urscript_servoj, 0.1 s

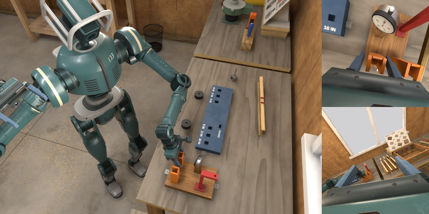R joints 17 67 72 142 -76 95 36, 265 -331 551, 94 29 -19, 27 -96 -11, 110. L joints 62 17 -76 83 -138 92 91, 543 84 88, 31 18 -93, 50 -87 0, 58. Torso joints 484. Base. Camera 933 -344 1128, -51 42 -75, 67 74 -4
servoj([0.3013, 1.1644, 1.2488, 2.4752, -1.3233, 1.6537, 0.6214]) # right
rq_move(0) # right
servoj([1.0869, 0.3022, -1.3201, 1.4431, -2.4085, 1.6032, 1.5862]) # left
rq_move(120) # left
set_torso([0.484])
set_base([0.000, 0.000, 0.0000])

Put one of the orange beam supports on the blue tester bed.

servoj([1.0861, 0.3056, -1.3200, 1.4472, -2.4083, 1.6037, 1.5868]) # left
rq_move(212) # left
set_base([0.000, 0.000, 0.0004])
